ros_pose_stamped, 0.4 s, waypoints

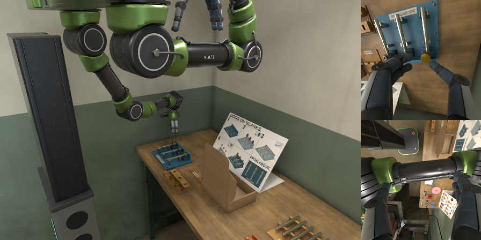R 260 -218 1630, 0 0 -100, 100 0 0, 126, tips 0 -75 146, 12 74 147, -12 74 147. L 586 371 981, -13 -20 -97, 37 90 -23, 33, tips 0 26 145, 12 -24 147, -12 -25 146. Base. Camera -189 -737 1642, 55 74 -39, 80 -60 0
right_pose: {position: {x: 0.2602, y: -0.2181, z: 1.6305}, orientation: {x: 0.707, y: 0.707, z: 0.001, w: 0.001}}
right_gripper: {position: 0.1261}
right_thumb: {thumb_x: 0.0000, thumb_y: -0.0748, thumb_z: 0.1456}
right_index: {index_x: 0.0115, index_y: 0.0736, index_z: 0.1467}
right_middle: {middle_x: -0.0115, middle_y: 0.0736, middle_z: 0.1467}
left_pose: {position: {x: 0.5858, y: 0.3705, z: 0.9809}, orientation: {x: -0.194, y: -0.974, z: 0.109, w: 0.043}}
left_gripper: {position: 0.0331}
left_thumb: {thumb_x: 0.0000, thumb_y: 0.0256, thumb_z: 0.1455}
left_index: {index_x: 0.0115, index_y: -0.0244, index_z: 0.1465}
left_middle: {middle_x: -0.0115, middle_y: -0.0248, middle_z: 0.1463}
base: {forward: 0.0000, left: 0.0000, turn_left: 0.000}

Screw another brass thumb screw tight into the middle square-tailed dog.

right_pose: {position: {x: 0.2611, y: -0.2188, z: 1.6303}, orientation: {x: 0.707, y: 0.707, z: 0.001, w: 0.000}}
left_pose: {position: {x: 0.5478, y: 0.3166, z: 0.9940}, orientation: {x: 0.261, y: -0.962, z: 0.066, w: 0.040}}
left_gripper: {position: 0.0333}
left_thumb: {thumb_x: 0.0000, thumb_y: 0.0264, thumb_z: 0.1455}
left_index: {index_x: 0.0115, index_y: -0.0247, index_z: 0.1465}
left_middle: {middle_x: -0.0115, middle_y: -0.0247, middle_z: 0.1464}
base: {forward: -0.0001, left: 0.0000, turn_left: 0.000}
